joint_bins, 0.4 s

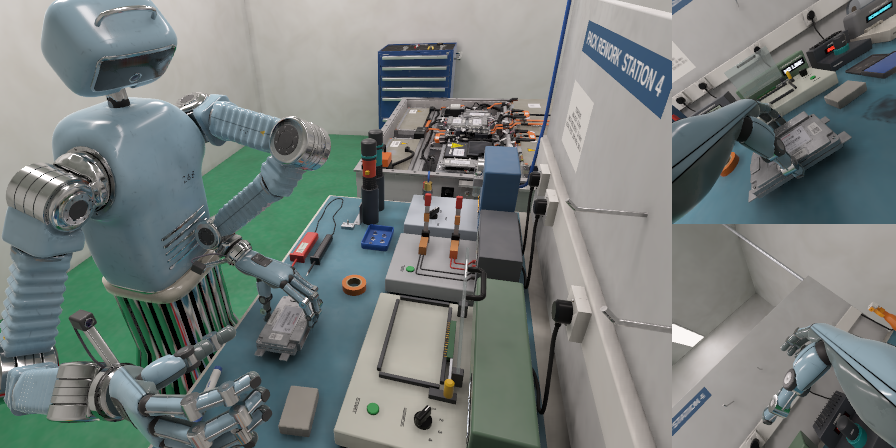R joints -14 25 27 126 78 -12 44, 452 -364 342, 66 74 14, 68 -67 31, 108, tips 16 23 126, 25 155 127, 7 155 127, -11 156 122, -28 156 103. L joints 99 4 -132 137 -157 103 -3, 314 -18 53, 6 -17 -98, -100 4 -7, 91, tips 22 -48 130, 25 -155 126, 6 -154 126, -12 -153 122, -28 -156 103. Torso joints 466. Camera 668 -607 681, -30 81 -51, 95 31 -7

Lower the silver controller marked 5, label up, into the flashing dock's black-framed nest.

128 128 128 128 128 128 128 255 128 128 128 128 128 128 128 128 128 128 128 128 128 128 128 169 175 129 127 121 66 104 178 128 128 128 128 132 129 128 134 129 129 133 129 128 128 128 128
